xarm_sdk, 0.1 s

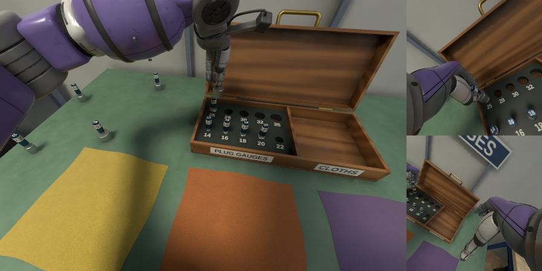R 390 -352 403, 0 0 -100, 100 0 0, 96, tips 15 -12 123, 21 106 124, 4 106 125, -13 107 122. L 588 32 153, 1 0 -100, -100 0 -1, 6, tips 16 -37 124, 21 -61 126, 4 -54 124, -13 -52 122. Base. Head 9 49. Camera 184 12 385, 65 10 -75, 15 -99 0
right.set_servo_cartesian([390.4, -351.5, 402.8, -179.9, 0.1, 90.0])
right.set_gripper_position(850)
right.move_thumb(14.9, -12.0, 123.1)
right.move_index(21.1, 105.6, 124.2)
right.move_middle(3.9, 106.3, 125.3)
right.move_ring(-12.6, 106.7, 121.6)
left.set_servo_cartesian([588.1, 32.0, 152.7, -179.6, -0.3, -90.0])
left.set_gripper_position(51)
left.move_thumb(15.7, -36.8, 123.7)
left.move_index(20.7, -61.2, 125.6)
left.move_middle(4.5, -53.9, 124.3)
left.move_ring(-12.8, -52.1, 121.9)
base.move(0.0, 0.0, 0.0)
head.move(8.7, 48.7)

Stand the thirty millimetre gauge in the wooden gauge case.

right.set_servo_cartesian([390.2, -351.7, 402.8, -179.9, 0.0, 90.0])
left.set_servo_cartesian([595.4, -8.9, 152.8, -179.1, -0.6, -90.0])
left.set_gripper_position(0)
left.move_thumb(17.3, -52.8, 117.7)
left.move_index(20.3, -46.6, 120.2)
left.move_middle(4.8, -50.6, 122.5)
left.move_ring(-12.8, -52.0, 121.9)
